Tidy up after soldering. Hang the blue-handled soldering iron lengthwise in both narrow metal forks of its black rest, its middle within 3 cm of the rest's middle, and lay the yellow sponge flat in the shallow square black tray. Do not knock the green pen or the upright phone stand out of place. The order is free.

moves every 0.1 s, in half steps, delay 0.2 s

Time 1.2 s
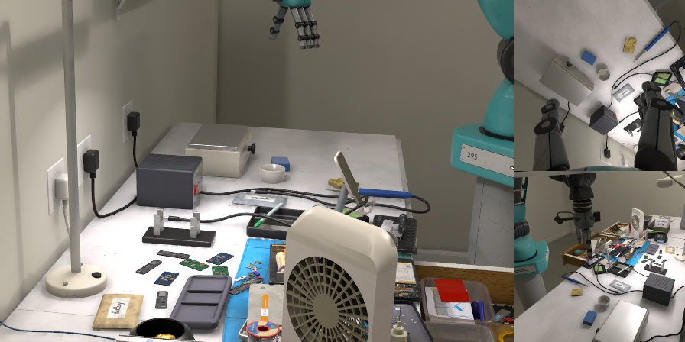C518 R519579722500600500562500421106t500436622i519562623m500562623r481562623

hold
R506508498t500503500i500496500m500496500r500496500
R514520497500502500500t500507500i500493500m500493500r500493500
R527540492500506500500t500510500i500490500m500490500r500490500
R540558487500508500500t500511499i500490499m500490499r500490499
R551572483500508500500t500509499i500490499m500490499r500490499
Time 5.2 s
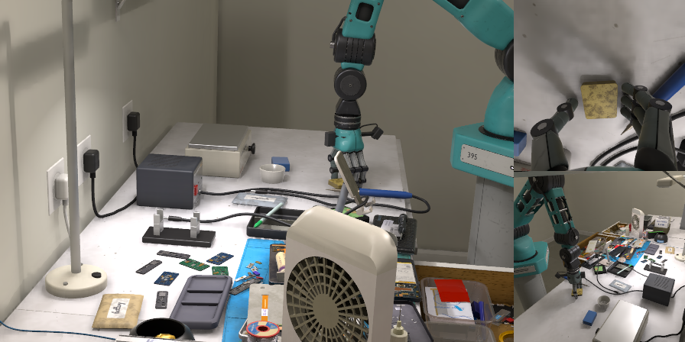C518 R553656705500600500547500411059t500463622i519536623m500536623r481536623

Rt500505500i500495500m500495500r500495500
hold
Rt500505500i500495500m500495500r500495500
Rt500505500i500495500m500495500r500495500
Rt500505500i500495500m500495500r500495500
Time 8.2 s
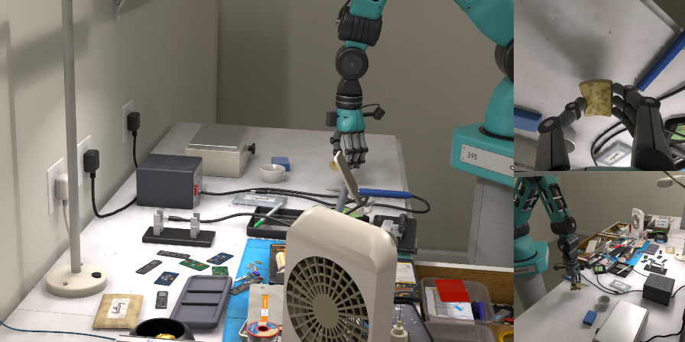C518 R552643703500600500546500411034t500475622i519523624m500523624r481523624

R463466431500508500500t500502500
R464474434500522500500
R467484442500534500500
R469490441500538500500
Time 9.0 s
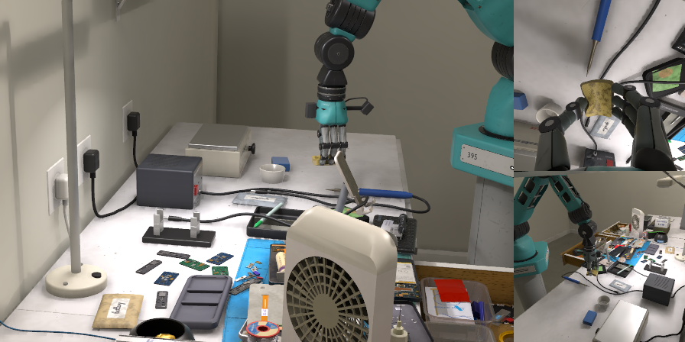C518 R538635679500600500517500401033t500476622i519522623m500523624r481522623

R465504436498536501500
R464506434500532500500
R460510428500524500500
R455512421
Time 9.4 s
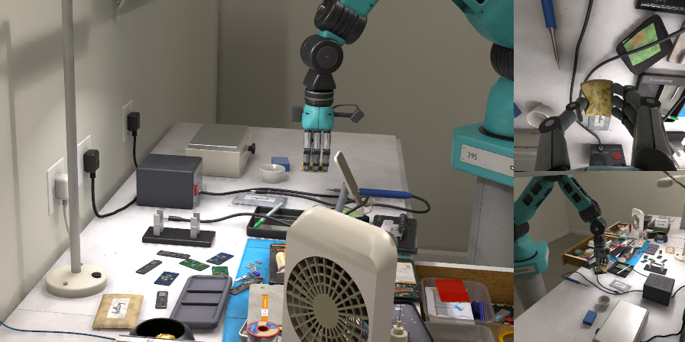C518 R530636664500600500487500401032t500476622i519522623m500522624r481522623

R460514428
R471512447
R482506468
R492502486
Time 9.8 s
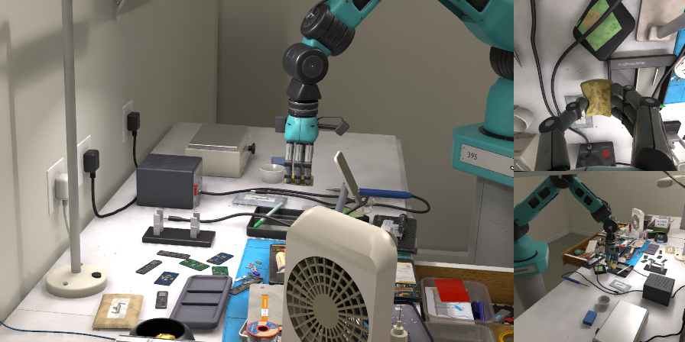C518 R522638649500600500482500402031t500476622i519522623m500522624r481522623

hold
R500502500
hold
R500500500500502500500
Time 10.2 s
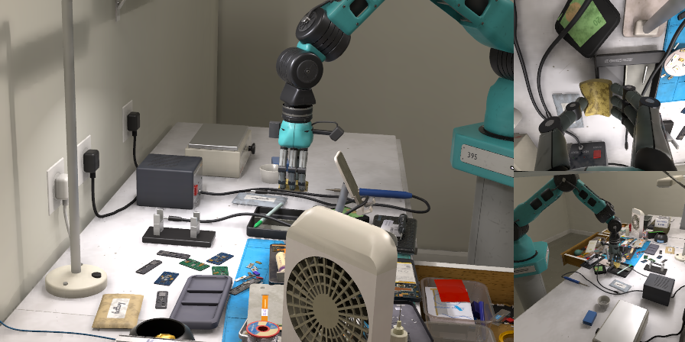C518 R521639648500600500482500402031t500476622i519522623m500522624r481522623

hold
hold
hold
R500512489504500499500
R502522476508500499500
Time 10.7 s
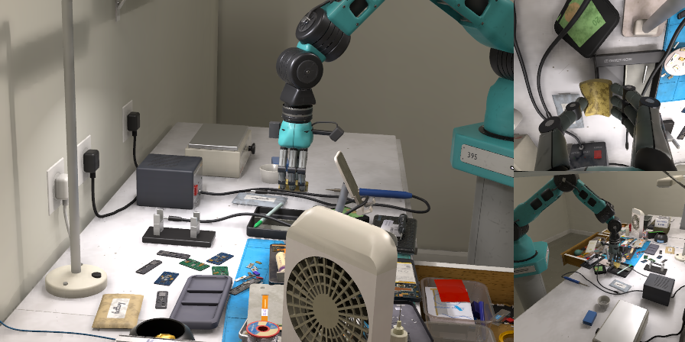C518 R521639647500600500481500402031t500476622i519522623m500522624r481522623

R502532471510500498500
R502532476508502499500
R502532482
R501528491
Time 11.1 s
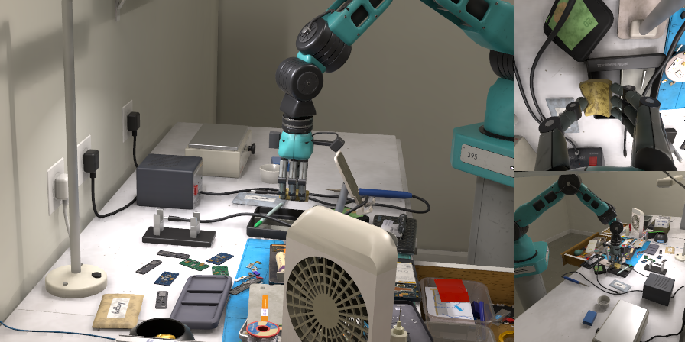C518 R521645642501600506481506402031t500476622i519522623m500522624r481522623

R499526498
R499522498
R500512500
hold
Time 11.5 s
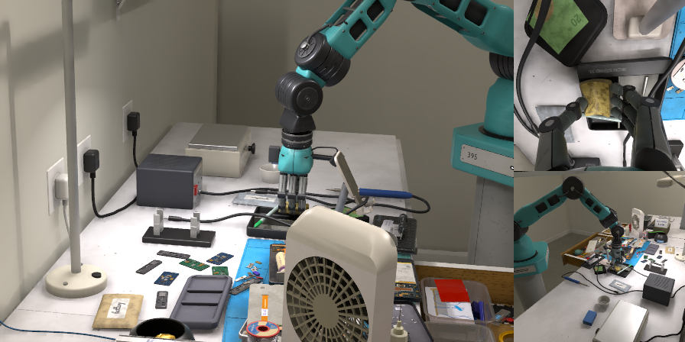C518 R521650641501600506481507402031t500476622i519522623m500522624r481522623

R501502502502500499500
hold
hold
hold
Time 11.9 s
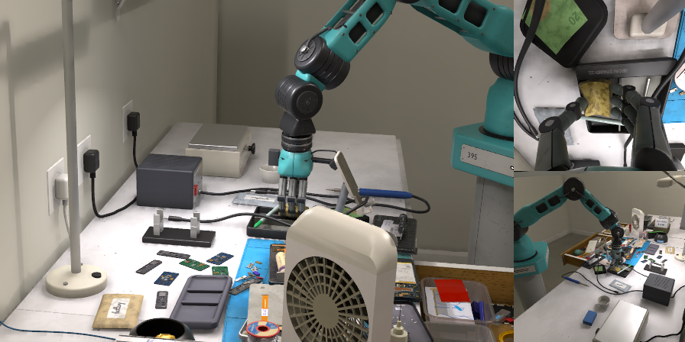C518 R521651642502600507481507402031t500476622i519522623m500522624r481522623

Rt500499500i500502500m500502500r500502500
Rt500494500i500507500m500507500r500507500
Rt500491500i500510500m500510500r500510500
Rt500491499i500509500m500509499r500509500
hold
Rt500497500
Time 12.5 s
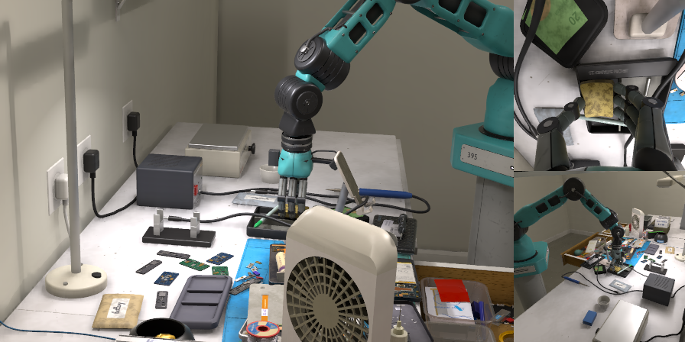C518 R521651642502600507481507402046t500469622i519530623m500530624r481530623

Rm500501500
R500498500
R500486500
R501470504
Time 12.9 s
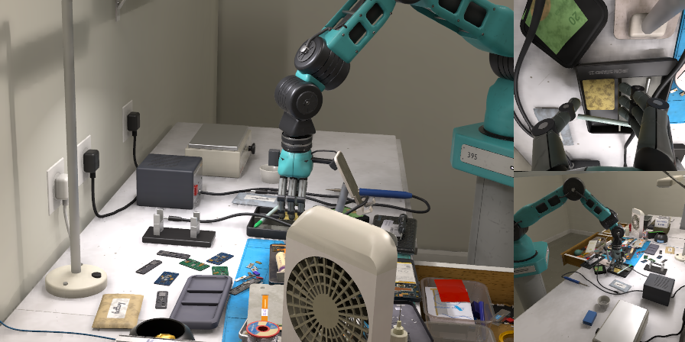C518 R521651642502600507481507402052t500466622i519532623m500533623r481533623

R501454513
R500446523
R499454526
R500466522
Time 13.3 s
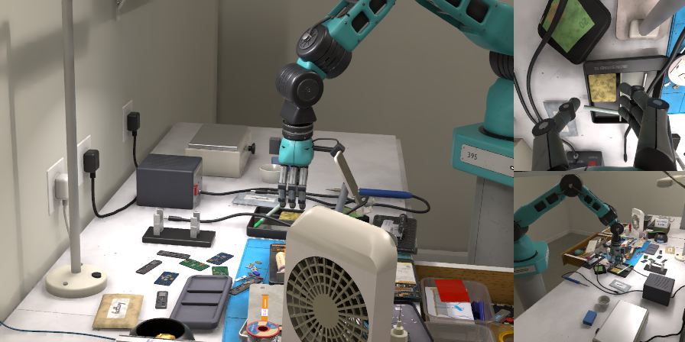C518 R521642644501600507481507402052t500466622i519533623m500533623r481533623

R500482511
R500494504
hold
hold
